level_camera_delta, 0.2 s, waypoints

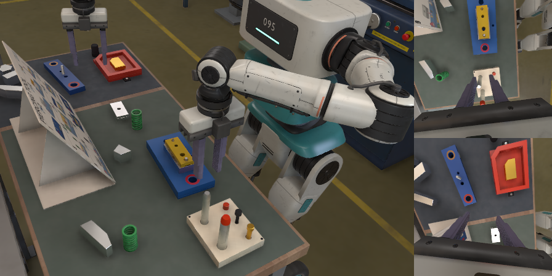R -331 655 1152, 0 100 -1, 98 0 20, 78. L 43 624 647, 0 100 0, 86 0 51, 37. Base. Camera 1634, 4 64 77, 100 -7 0

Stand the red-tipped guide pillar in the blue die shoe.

R500500500500500500500 L519492451500498500500 B500500500
